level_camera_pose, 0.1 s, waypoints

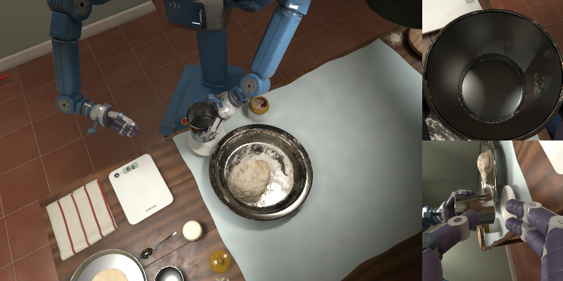R -319 862 482, 91 25 -34, -25 97 3, 28, tips 0 -23 145, 12 22 146, -12 22 146. L -72 847 493, -70 70 -9, -12 1 99, 94, tips 0 57 145, 12 -54 146, -12 -54 147. Camera 997, -5 90 44, 100 5 0
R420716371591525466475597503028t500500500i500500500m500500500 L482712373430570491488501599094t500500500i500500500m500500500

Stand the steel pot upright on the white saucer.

R418715371591525468474597503029t500499500i500501500m500501500 L481713374429570490488502599080t500468498i500527499m500525499
